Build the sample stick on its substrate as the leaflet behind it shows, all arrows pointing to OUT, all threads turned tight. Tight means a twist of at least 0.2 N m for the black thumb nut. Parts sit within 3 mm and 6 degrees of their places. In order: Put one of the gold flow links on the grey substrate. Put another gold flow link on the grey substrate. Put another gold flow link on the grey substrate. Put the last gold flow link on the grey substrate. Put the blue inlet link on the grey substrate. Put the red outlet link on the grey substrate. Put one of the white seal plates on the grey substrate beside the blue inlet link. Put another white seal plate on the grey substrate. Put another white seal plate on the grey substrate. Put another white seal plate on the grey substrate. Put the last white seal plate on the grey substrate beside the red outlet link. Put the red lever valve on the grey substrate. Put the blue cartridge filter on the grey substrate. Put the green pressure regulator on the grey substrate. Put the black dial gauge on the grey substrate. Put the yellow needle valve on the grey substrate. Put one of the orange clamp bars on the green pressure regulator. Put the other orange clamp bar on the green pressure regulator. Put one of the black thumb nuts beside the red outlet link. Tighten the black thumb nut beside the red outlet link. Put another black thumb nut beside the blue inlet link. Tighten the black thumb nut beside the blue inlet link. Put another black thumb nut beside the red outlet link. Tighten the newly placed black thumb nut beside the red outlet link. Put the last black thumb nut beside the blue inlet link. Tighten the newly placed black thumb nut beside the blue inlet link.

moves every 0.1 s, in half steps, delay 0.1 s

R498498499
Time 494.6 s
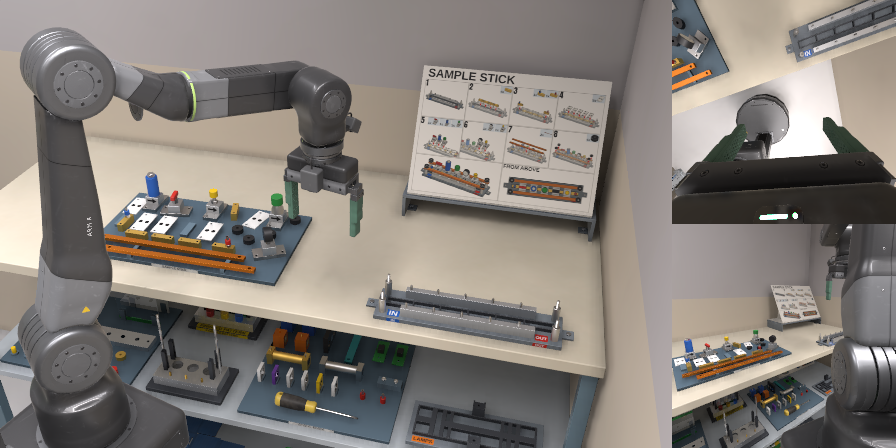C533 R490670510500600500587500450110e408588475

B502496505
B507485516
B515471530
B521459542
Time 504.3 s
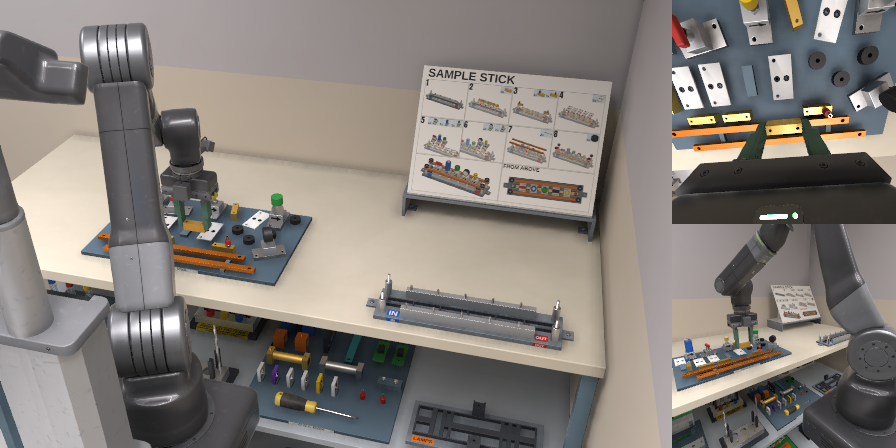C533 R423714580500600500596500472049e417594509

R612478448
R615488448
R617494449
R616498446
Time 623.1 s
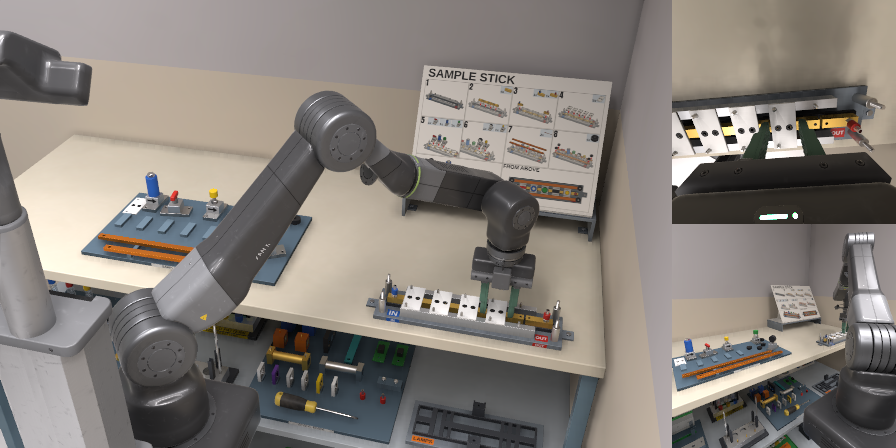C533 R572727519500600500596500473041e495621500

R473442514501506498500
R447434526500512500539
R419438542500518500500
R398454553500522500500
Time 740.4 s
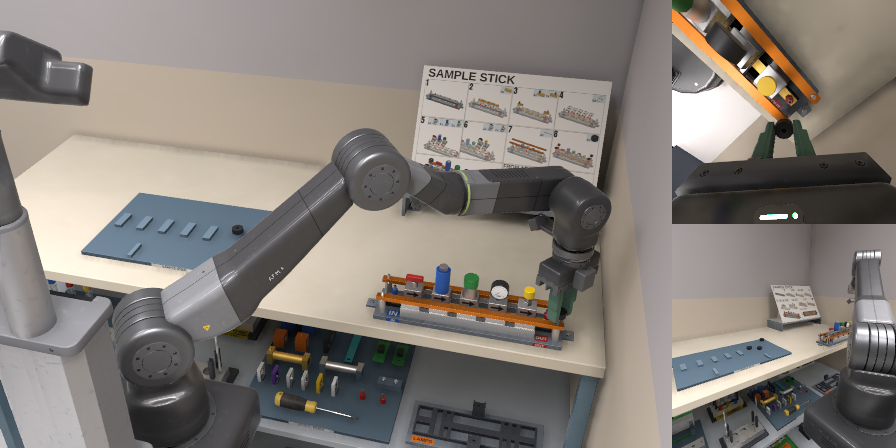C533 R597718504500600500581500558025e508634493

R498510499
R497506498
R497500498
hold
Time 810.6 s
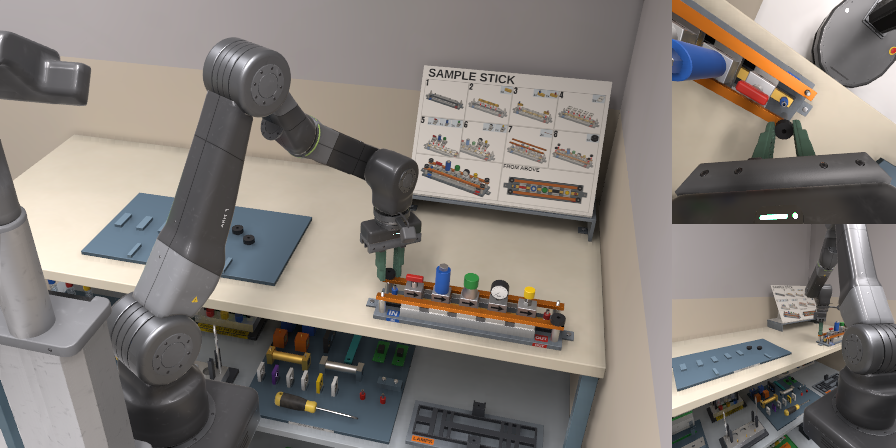C533 R522721541500600500401500484024e462601505

R497500501500606500500
R498500499500588500500
R498500499500564500510
R498500499500534500507
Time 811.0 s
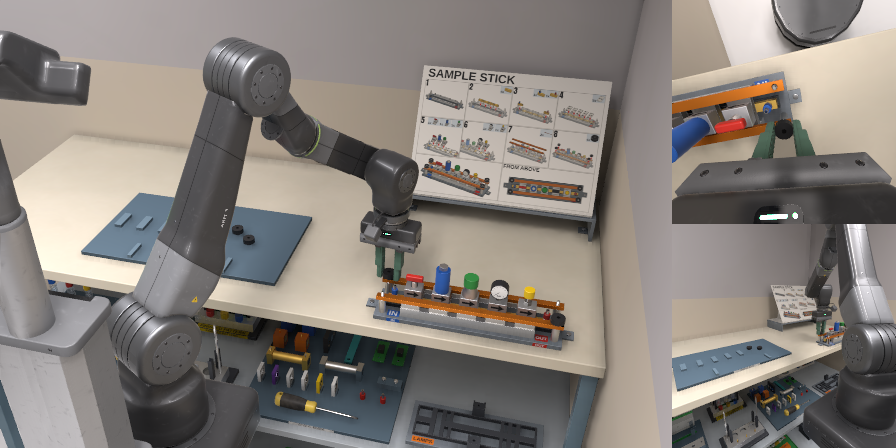C533 R522721541500600500412499548024e462601505

hold
hold
hold
hold
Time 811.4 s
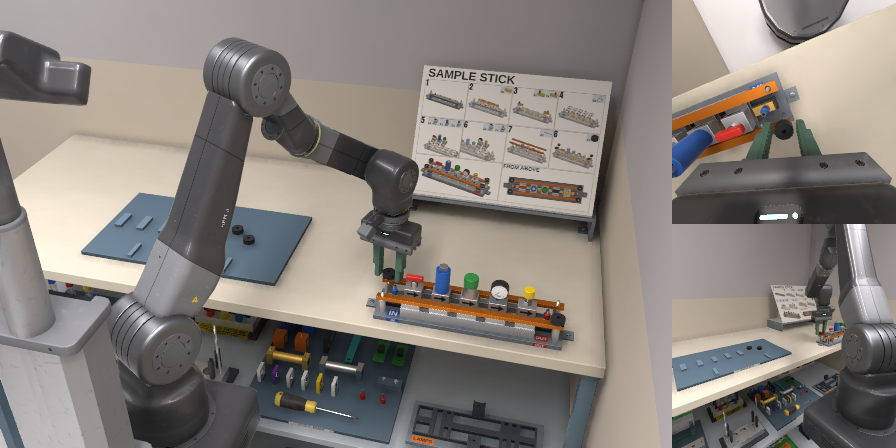C533 R522722541499600500415499552031e462601505

hold
hold
R498498499501454498500
R498498499501408498500
R497498501500392500500
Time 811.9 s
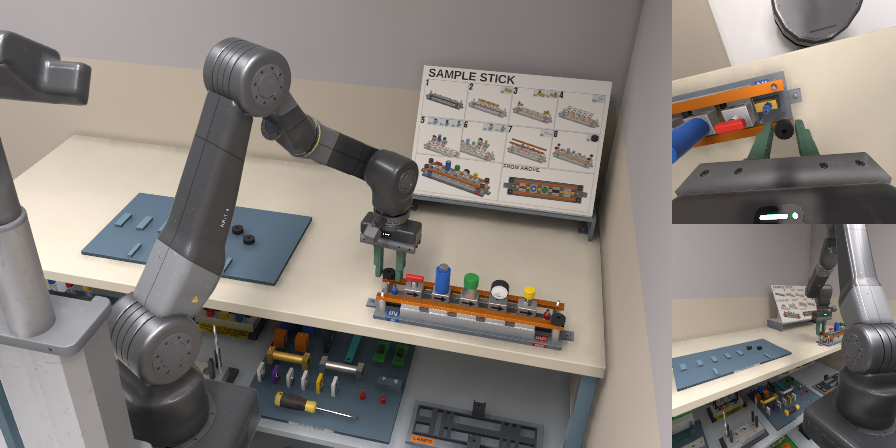C533 R522722541500600500405500530031e462601505

R498498499500392500500
R498498499500392500500
R497498498500390500500
R497498498500390500500
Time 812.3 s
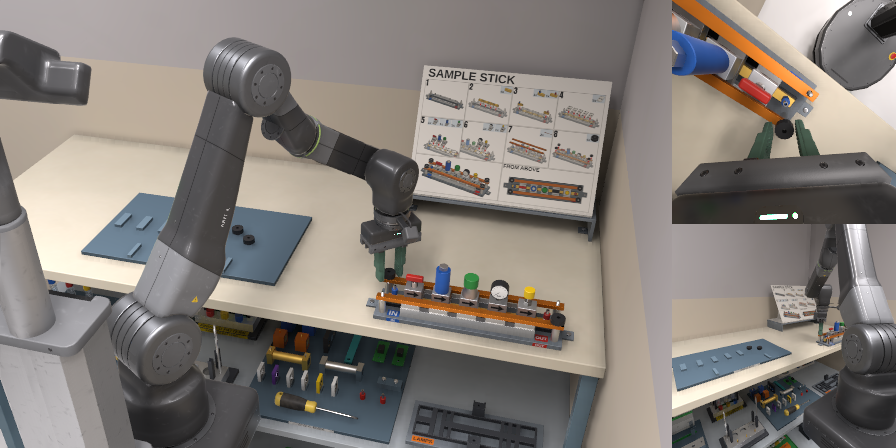C533 R522722541500600500419500441031e462601505

R498498499501392498500
R498498499501392498500
R498498499500390500500
R498498499500390500500
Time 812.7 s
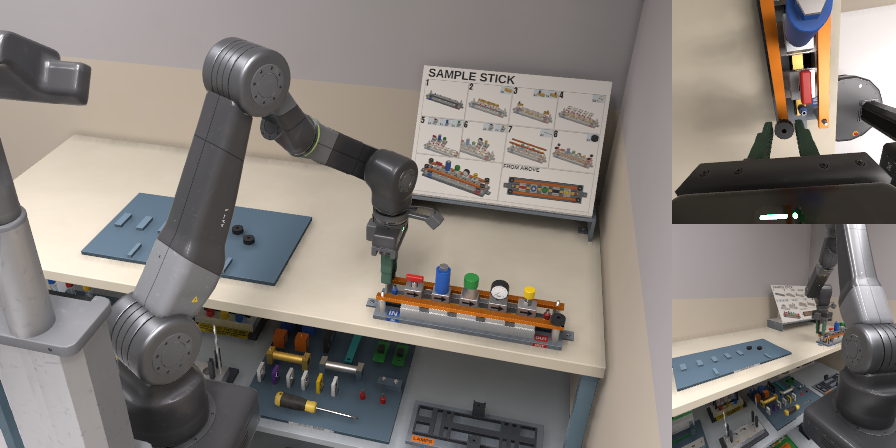C533 R522721541500600500490500401031e462601505

R498498499500392500500
R497498498500392500500
R497500498500390500500
R498498499500390500500
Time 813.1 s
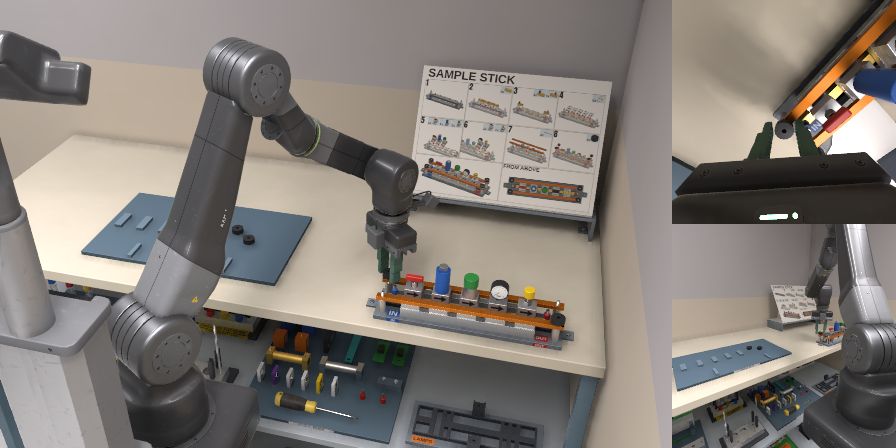C533 R522722541500600500559500419031e462601505

R498498499500390500500
R498498499501392498500
R498498499501392498500
R497498498500390500500
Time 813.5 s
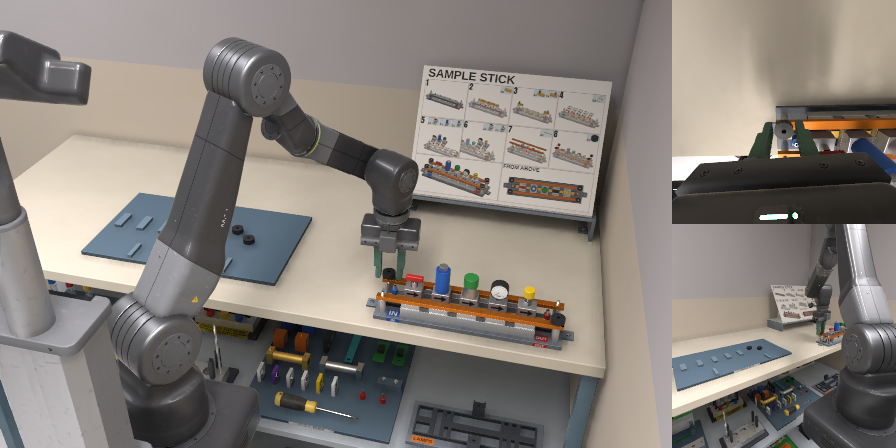C533 R522721541500600500599500489031e462601505

R497500498500390500500
R498500499500392500500
R498498499501392498500
R498498499501390498500
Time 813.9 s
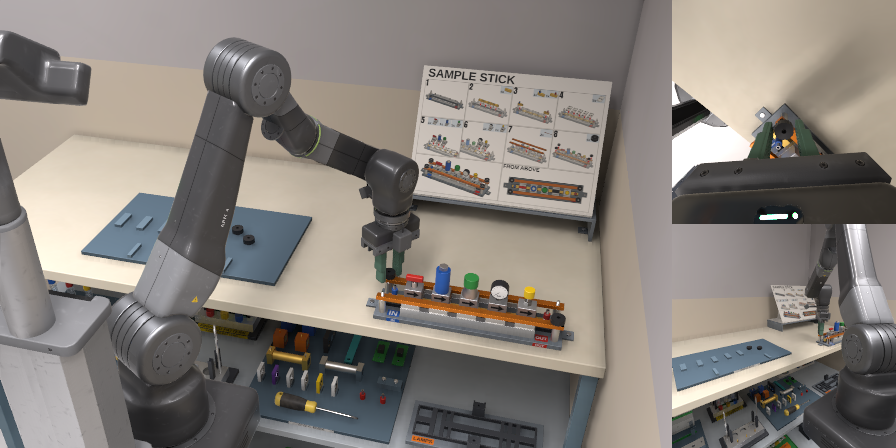C533 R522722541500600500567500574031e462601505

R498498499500394500500
R498498499500414500500
R498498499500436500500
R497498498501464498500
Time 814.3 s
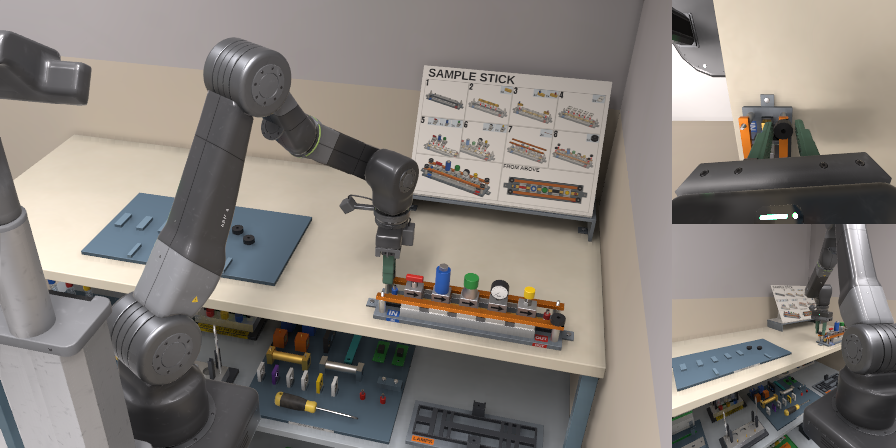C533 R522722541500600500513500599031e462601505

hold
R498498499500500500500
R498498499500502500482
hold
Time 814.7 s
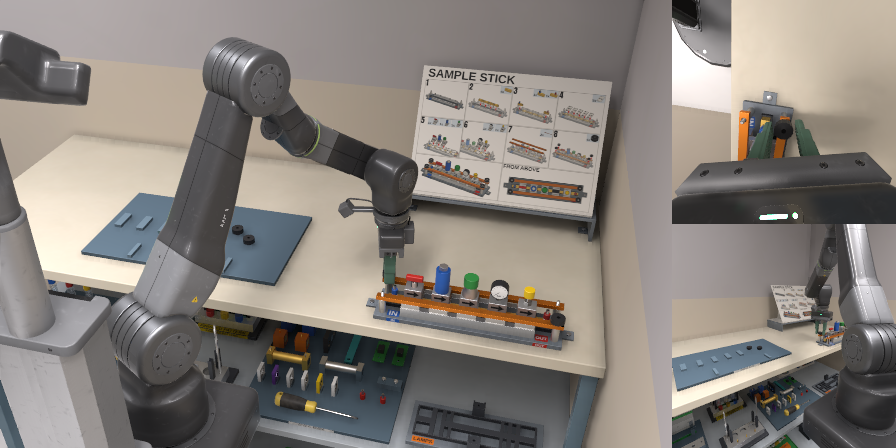C533 R522722541500600500503500600031e462601505

R497498498500500500500
hold
R498498499
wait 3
R498498499500546500500
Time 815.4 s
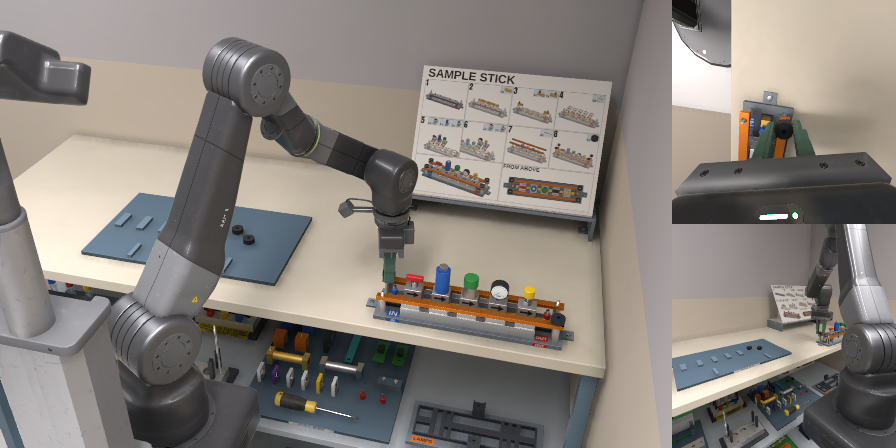C533 R522722541500600500503500600024e462601505

R498498499500592500500
R498498499500608500500
R498498499500610500500
R498498499500610500500
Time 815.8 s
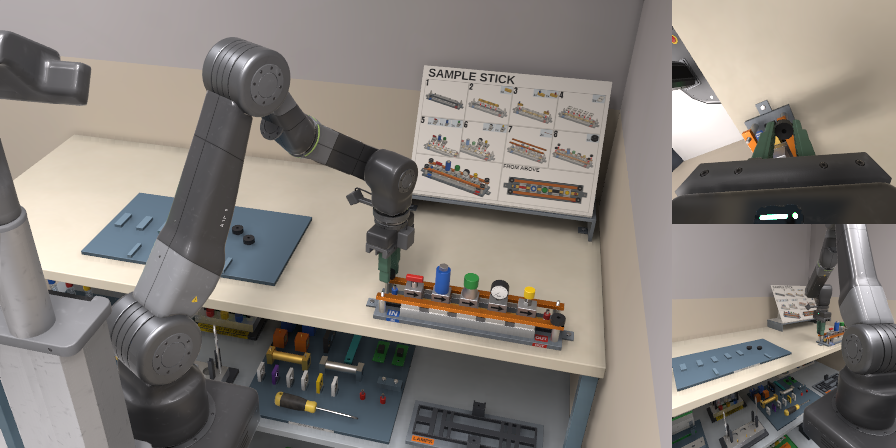C533 R522722541500600500571500570024e462601505

R498498499500608500500
R498498499499608502500
R498498499499610502500
R498498499500610500500
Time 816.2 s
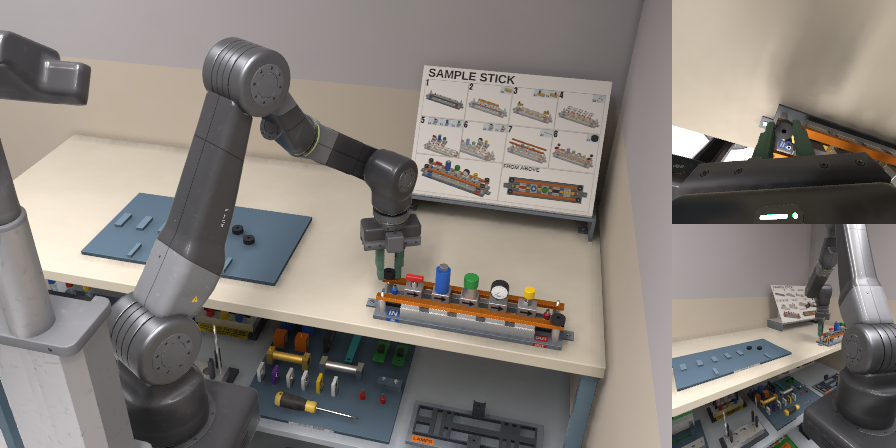C533 R522722541500600500600500495024e462601505

R498498499500610500500
R498498499500610500500
R498498499500608500500
R498498499500608500500
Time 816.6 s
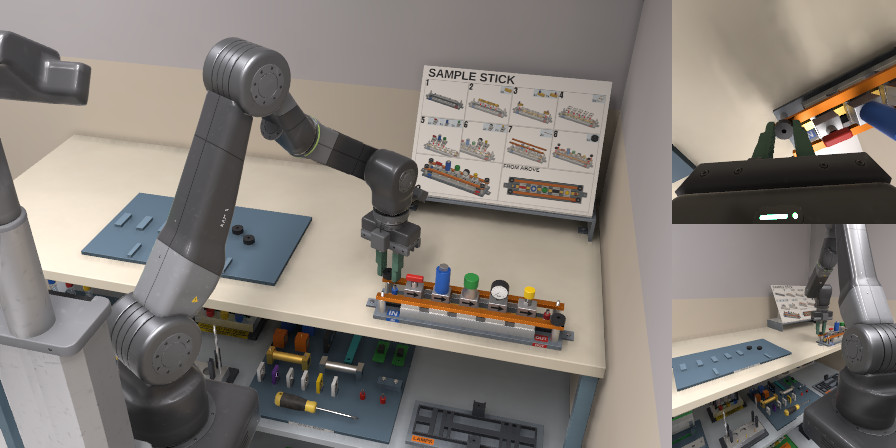C533 R522722541500600500563500422024e462601505

R498498499500610500500
R498498499500610500500
R498498499500610500500
R498498499500610500500
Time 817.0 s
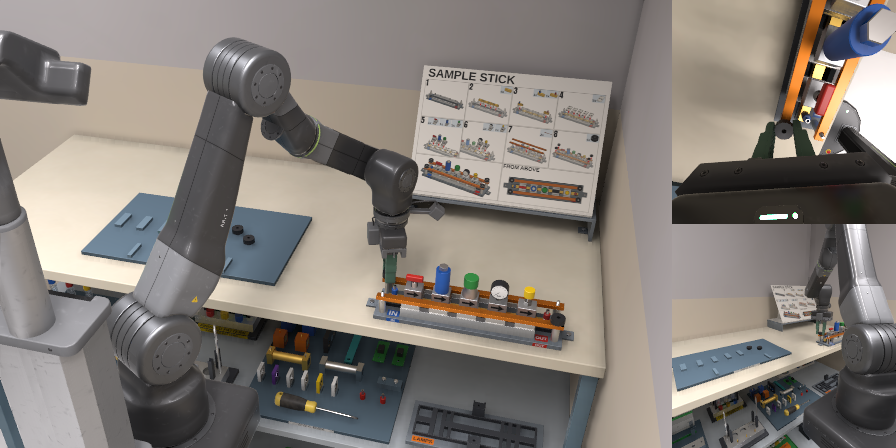C533 R522722541500600500496500400024e462601505

R498498499500612500500
R496498500500612500500
R497498501501606498500
R498498499501578498500
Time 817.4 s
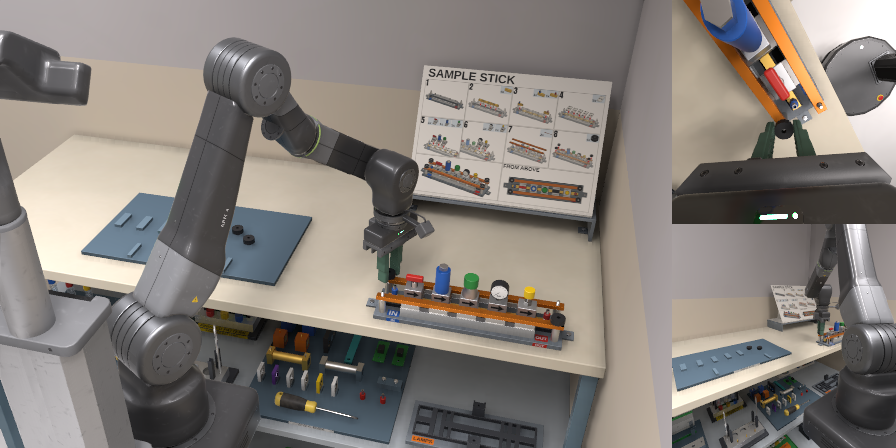C533 R522722541500600500418500443026e462601505

R498498499500548500500
R498498499500522500500
hold
hold
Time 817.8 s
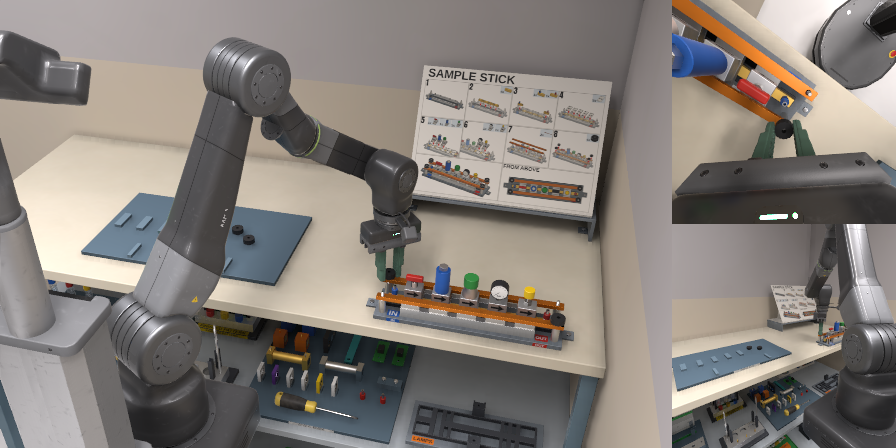C533 R522722541500600500408500462024e462601505

R498498499500502500510
R498498499500502500507
hold
hold
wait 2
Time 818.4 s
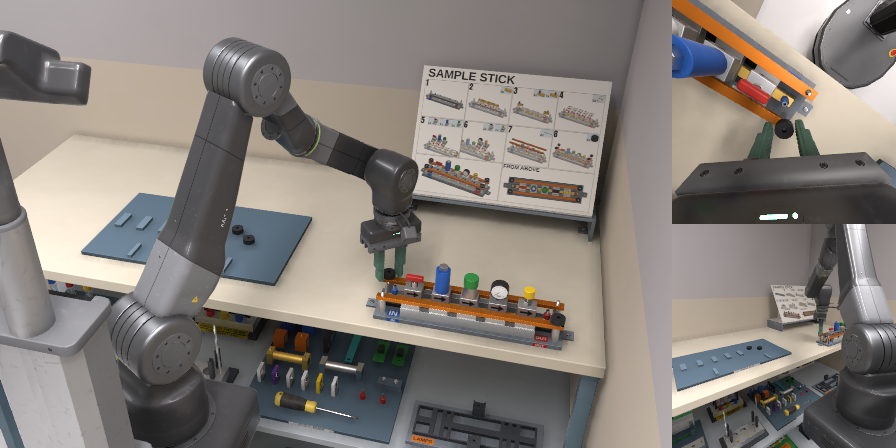C533 R522722541500600500407500462031e462601505

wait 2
R497500498500454500500
R497500498500406500500
R498498499500392500500
R498498499500396500500
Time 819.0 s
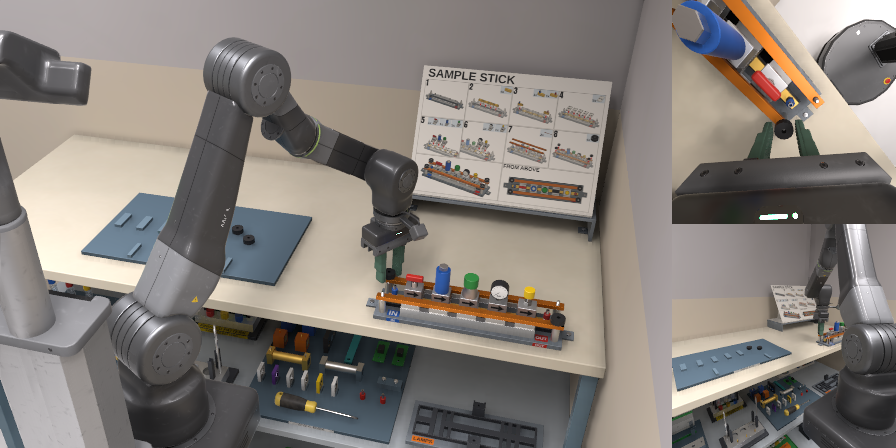C533 R522722541500600500433500425031e462601506

R498498499500414500500
R498498499500438500500
R498498499500466500500
hold
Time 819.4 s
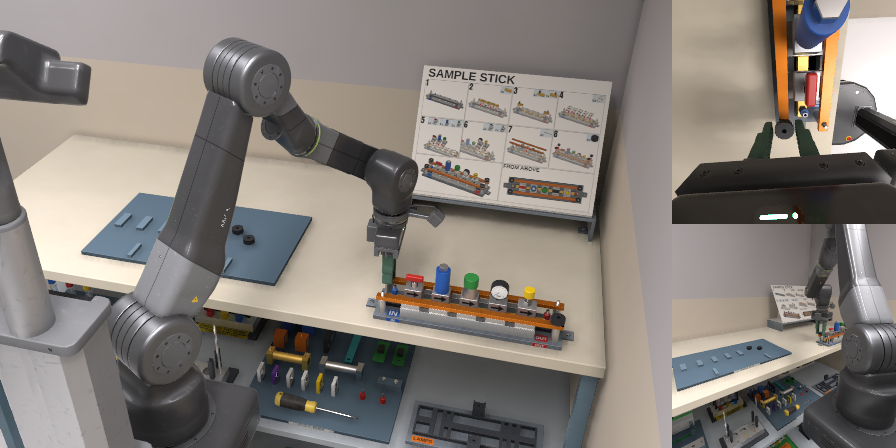C533 R522722541500600500485500401031e462601506

hold
R497498498501500498482
hold
hold
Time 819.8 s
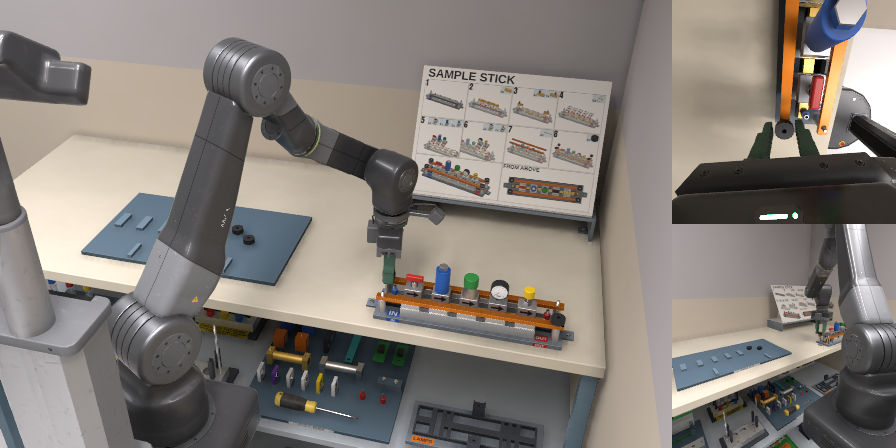C533 R522722541500600500487500401031e462601505

hold
hold
hold
hold
hold
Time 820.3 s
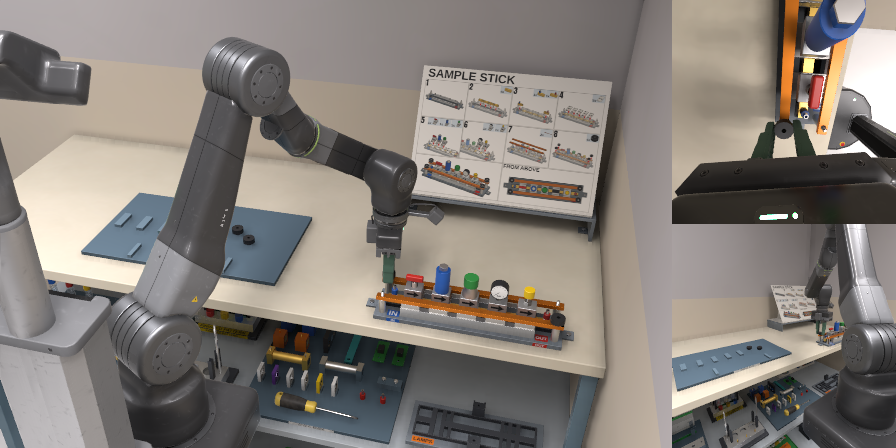C533 R522722541500600500487500401024e462601505

hold
hold
R498498499500548500500
R498498499500588500500
R498498499502572501500
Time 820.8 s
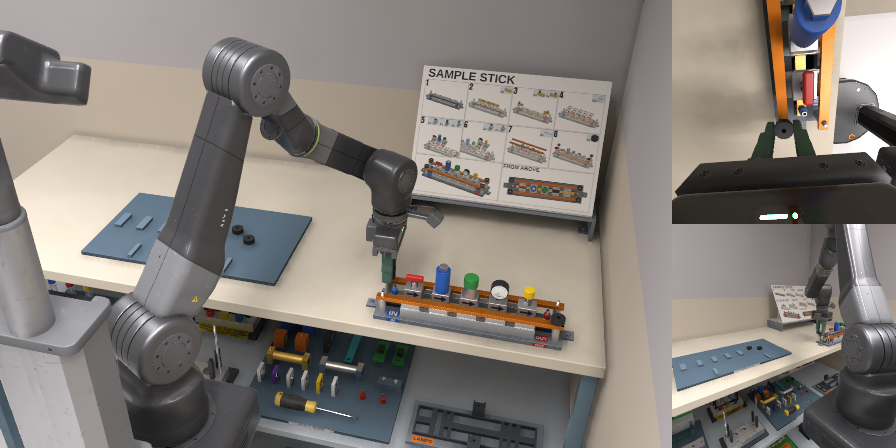C533 R522722541500600500456500410025e462601505

R498498499502536501500
R498498499500514500500
hold
hold
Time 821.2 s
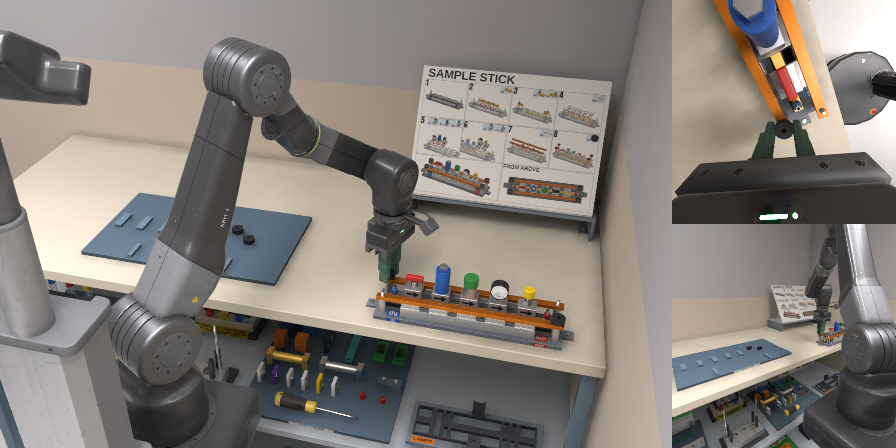C533 R522722541500600500442500418024e462601505

R498498499500548500500
R498498499500592500500
R498500499500602500500
R498500499500592500500
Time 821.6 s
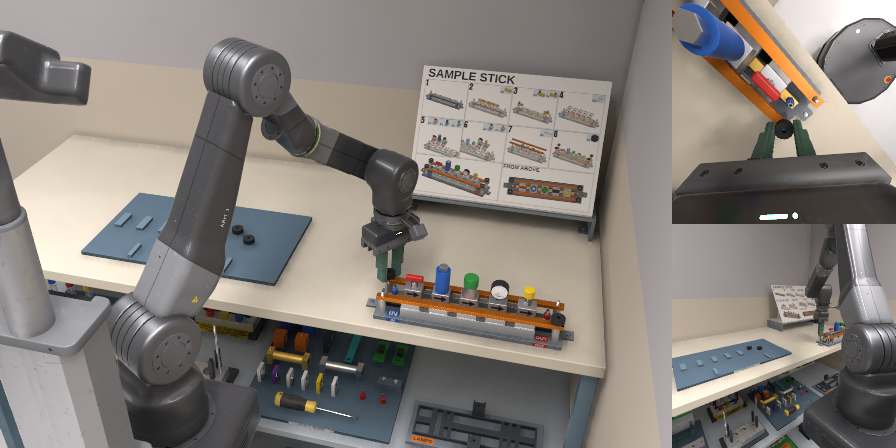C533 R522722541500600500409500458025e462601505

R498498499500556500500
hold
R498498499501506498500
hold
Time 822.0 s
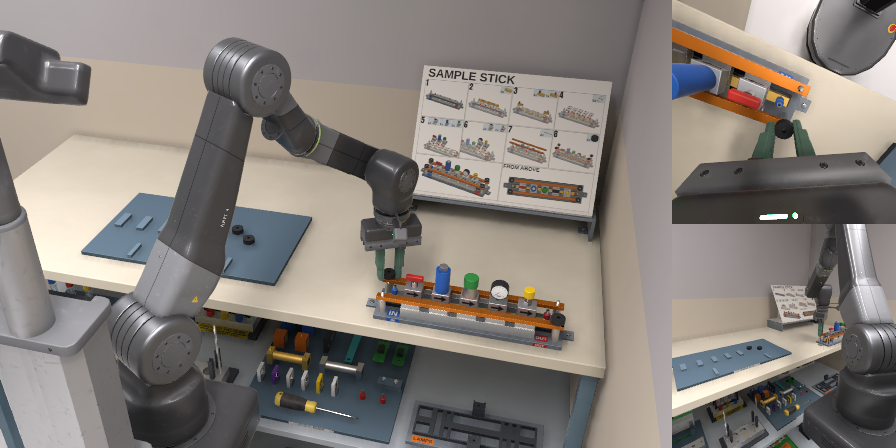C533 R522722541500600500402500481025e462601505

hold
R498498499500502500510
R498498499500502500506
hold
hold
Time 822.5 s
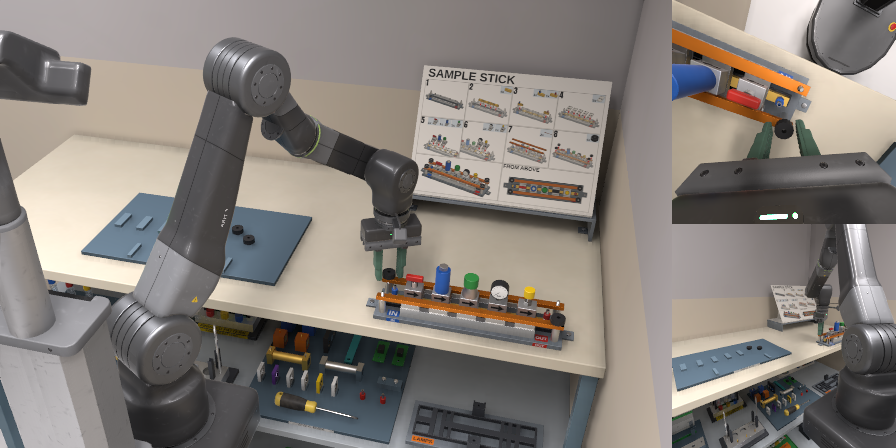C533 R522722541500600500402500482031e462601505

hold
hold
R497480498
R493460500
R479446511500492500500
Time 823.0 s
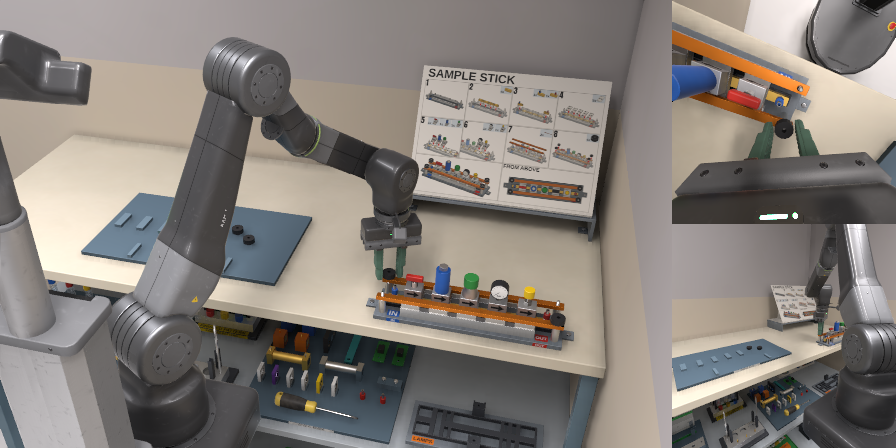C533 R522719541500600500402500482031e460600504

R461444523500484500506
R436458536500474500500
R416478547500466500500
R410496553500464500500
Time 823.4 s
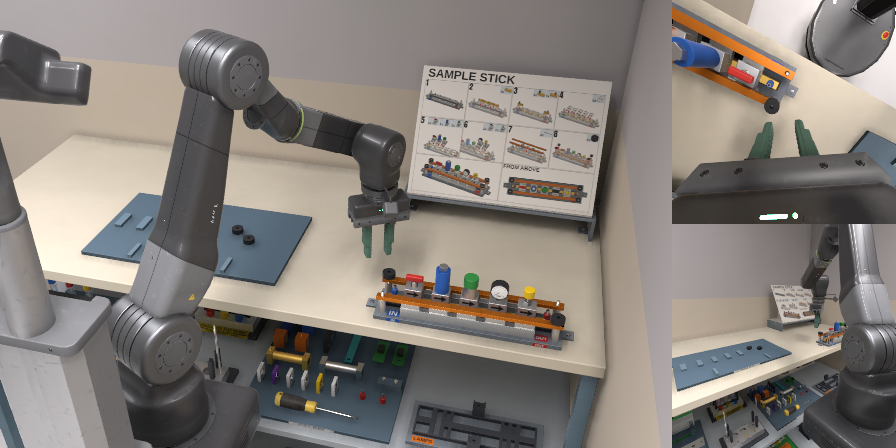C533 R511709547500600500406500467035e451596502

R409506555500462500500
R410514553500462500500
R410518553500464500500
R410520553502464501500
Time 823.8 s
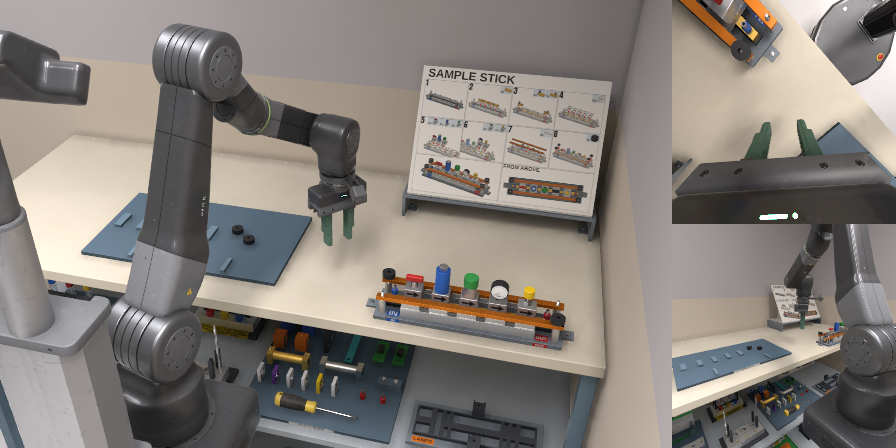C533 R494710558500600500417500444037e444595505

R411522552502462501500
R413522553500464500500
R413522553500464500500
R413524553502464501500
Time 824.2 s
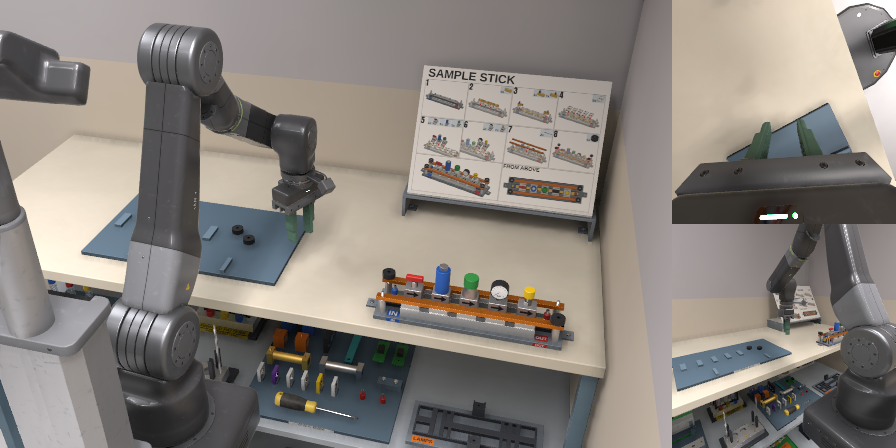C533 R472716572501600499438500421037e435597513

R414524551501464503500
R415524549501464503500
R421526546502468501500
R440524534502476501500
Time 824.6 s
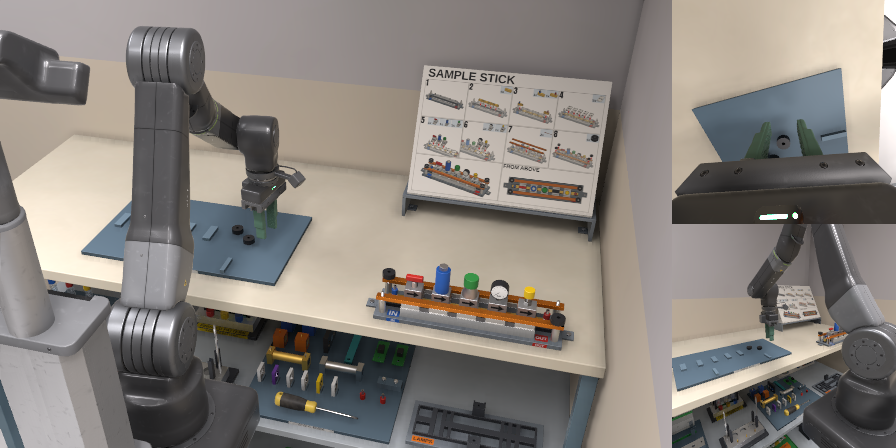C533 R453722584500600500462500407037e428601521

R463518520500484500500
R483510509500492500500
hold
hold
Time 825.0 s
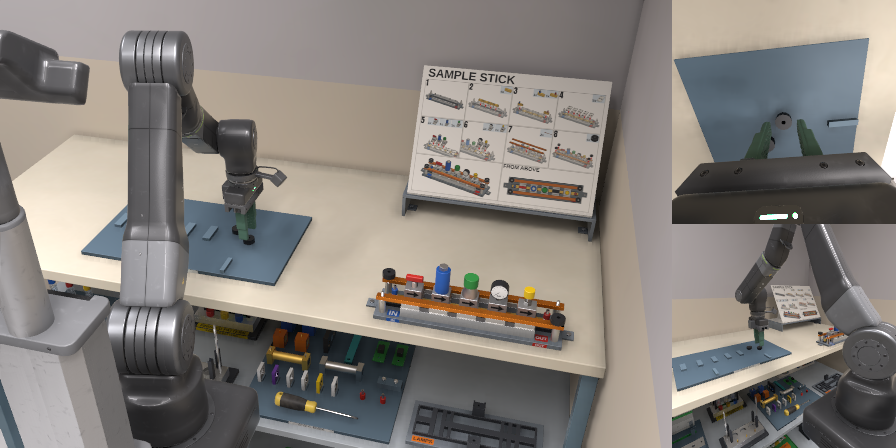C533 R446726588501600499472500404037e425603525

hold
hold
hold
R502498497
hold
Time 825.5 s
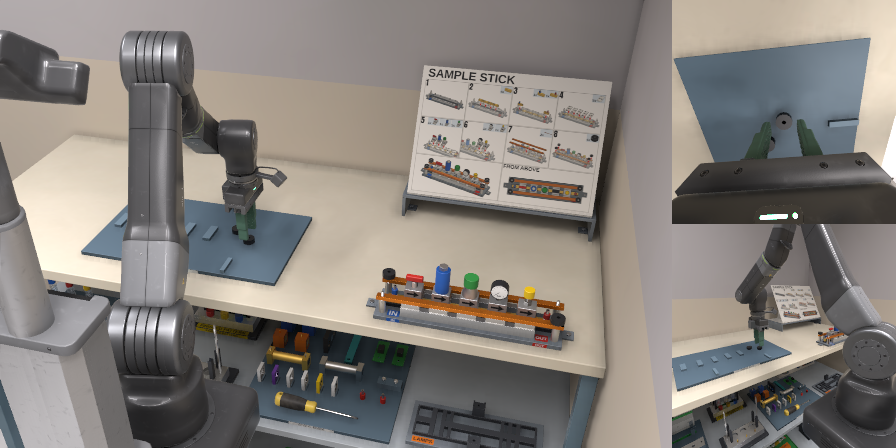C533 R446726588500600500472500404037e425603524

R501498498
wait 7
R501510498
R501520498
R501522498
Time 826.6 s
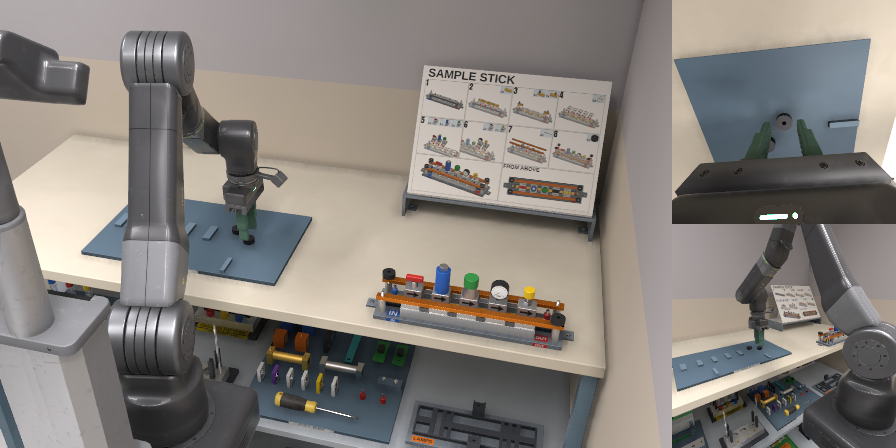C533 R446727588500600500472500404037e426604526

R499518497
R499512497
R499508497
R499506497
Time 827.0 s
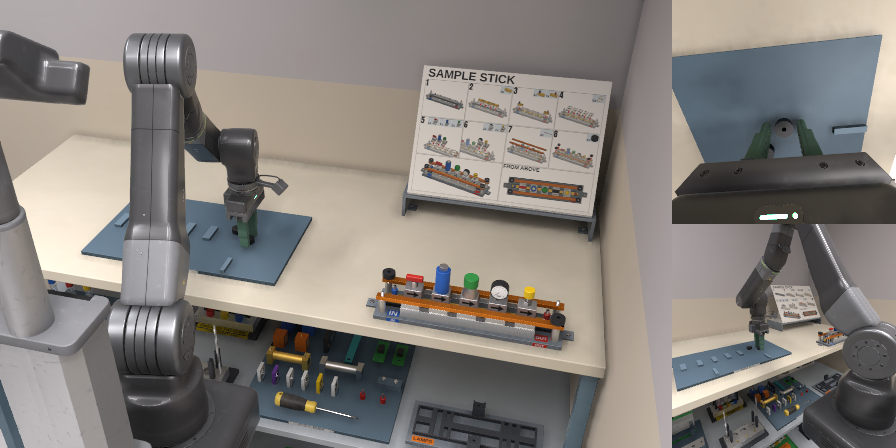C533 R446731588500600500472500404037e426605528

hold
hold
R501498498500500500476
hold
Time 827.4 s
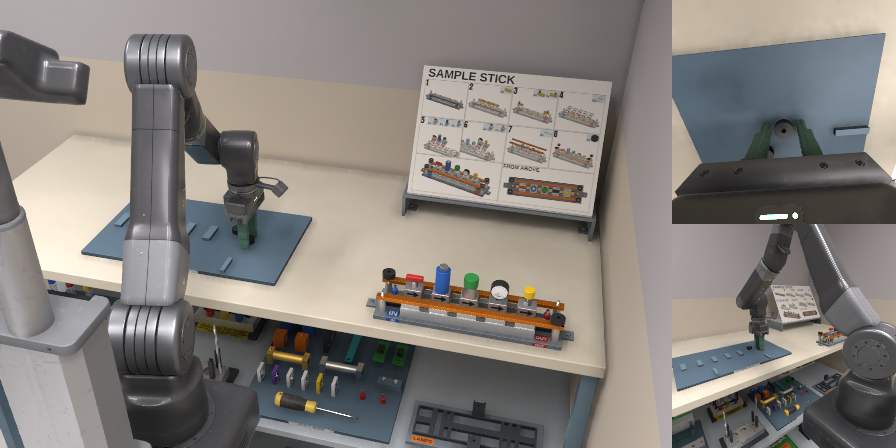C533 R446732588500600500472500404037e426605528

hold
hold
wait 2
R502482497502498501500
R509462493502496501500
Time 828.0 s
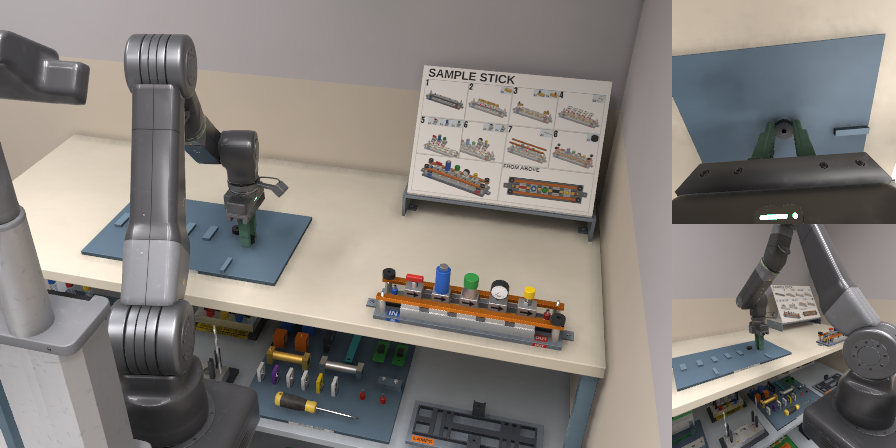C533 R446730588500600500473500404025e426604527

R531444484500486500500
R558440474500474500500
R585450463500462500500
R605464453500454500500
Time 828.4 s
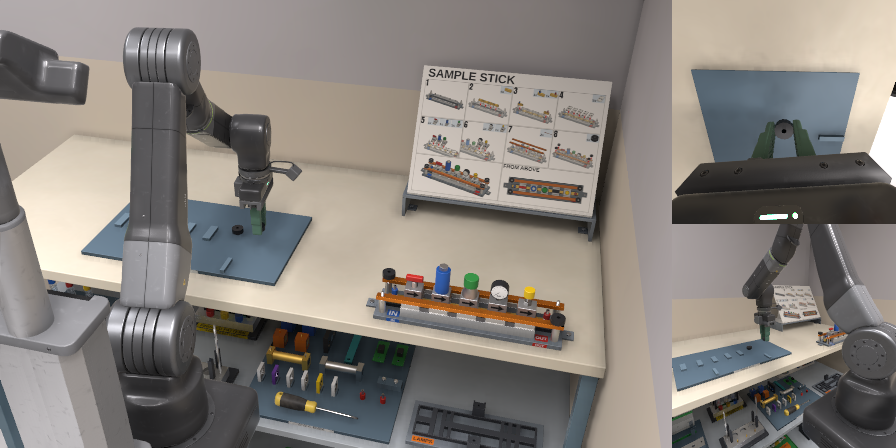C533 R455720584500600501487500401025e429600520

R612476448498448499500
R616480446499446497500
R616484446499446497500
R616484446500448500500
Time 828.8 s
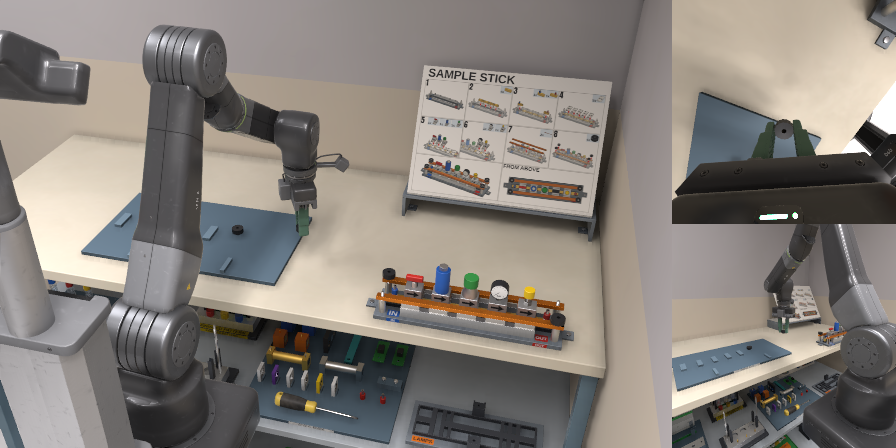C533 R484714571500600500531500405025e441598512

R616484446500448500500
R616484446499446497500
R615486448499446497500
R613484447500446500500
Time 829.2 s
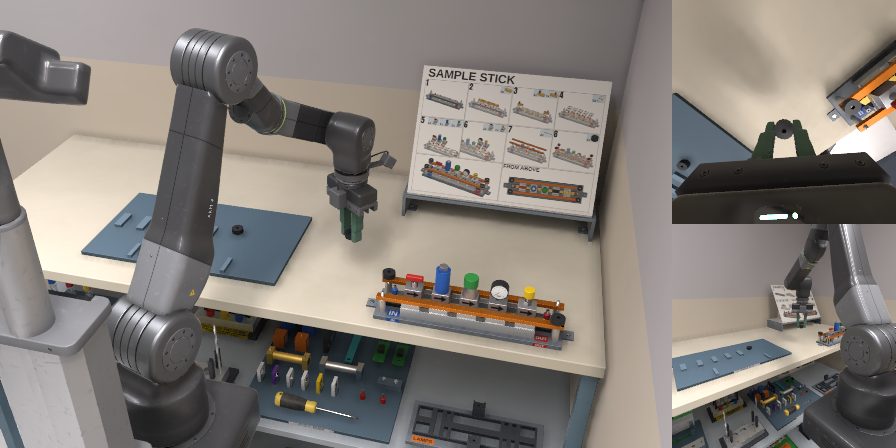C533 R506711561500600500562500422025e450598509

R615484448500446500500
R615484448499446497500
R613484447499446497500
R613484447501446498500
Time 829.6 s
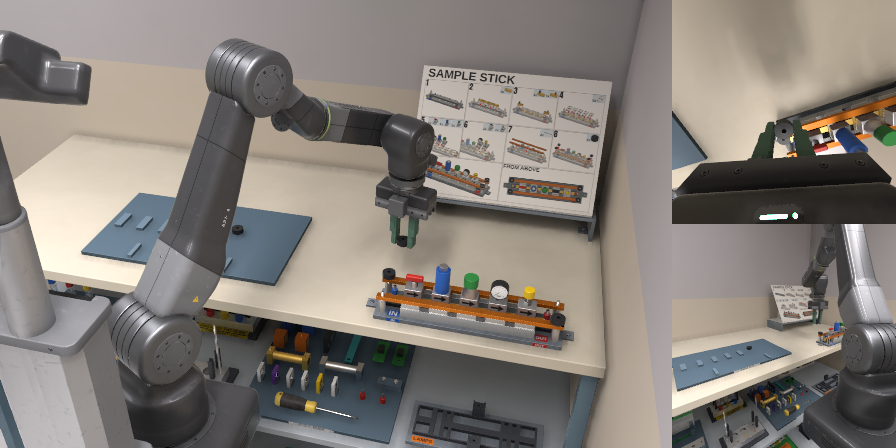C533 R532708549499600500588501453025e463602507

R613484447501446498500
R613484447499446497500
R612484448498446499500
R612484448498448499500
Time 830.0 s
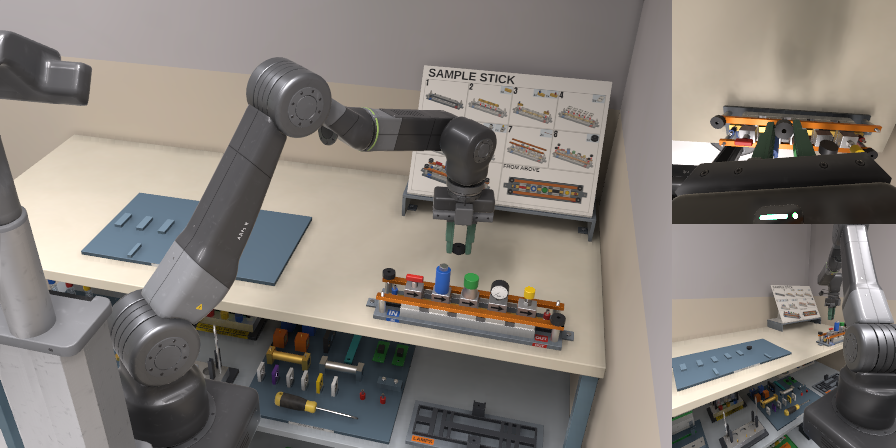C533 R561704536499600500600501498025e481612504

R613488447501448498500
R613494447501446498500
R612506448501446498500
R606520452501450498500
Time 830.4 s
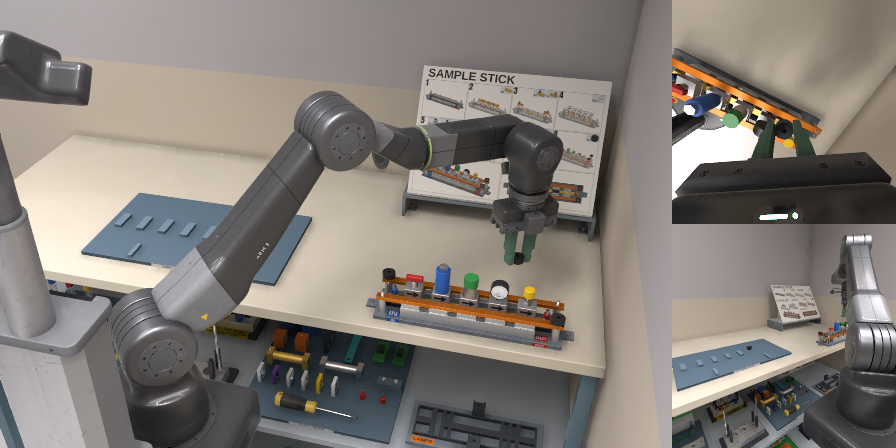C533 R587704524499600500593500538025e499627501

R584536462501460498500
R556548473499472497500
R527548486499486497500
R508538495
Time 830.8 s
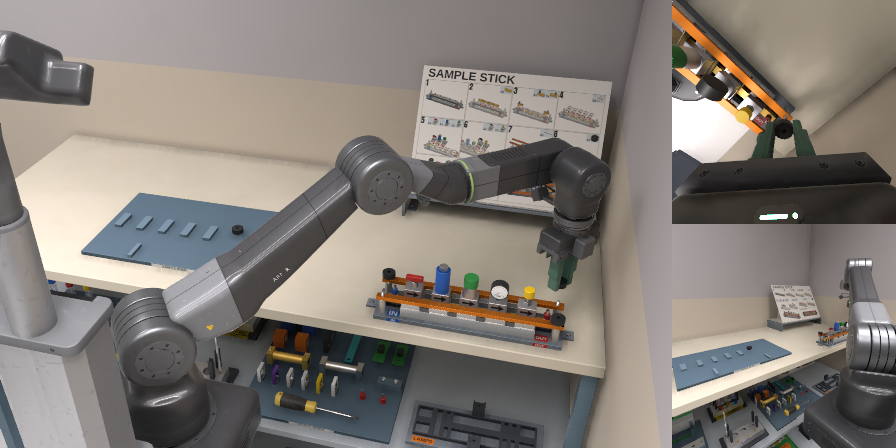C533 R601714518500600500582500557025e511642500

R499520497500498500500
hold
hold
R497498501
hold
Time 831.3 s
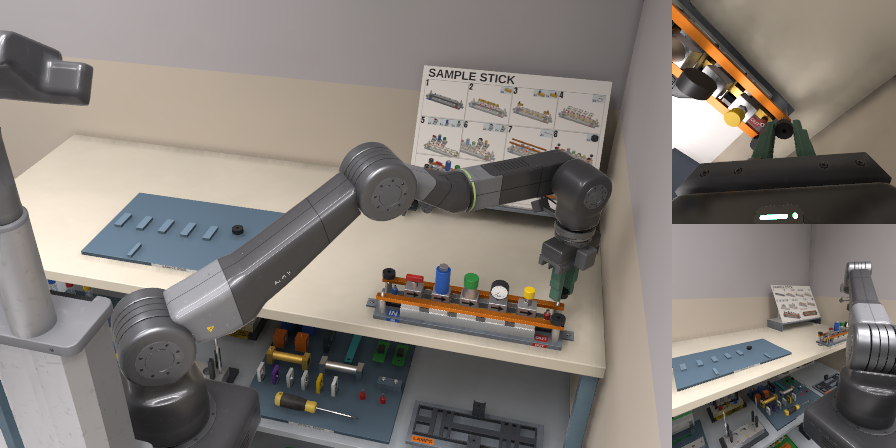C533 R601716518500600500581500558025e511643500

R496502500
R496506500
R498510499
R498512499
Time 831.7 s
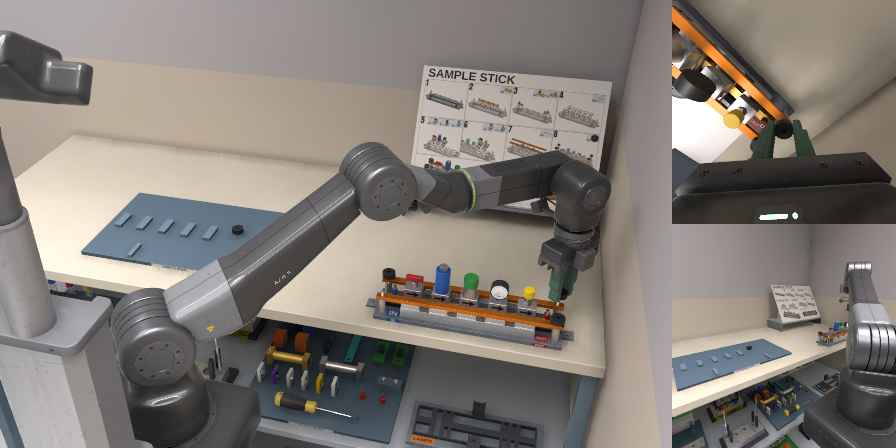C533 R601718518500600500582500558025e511644501

R497510498
R497508498
R498506499
R498506499
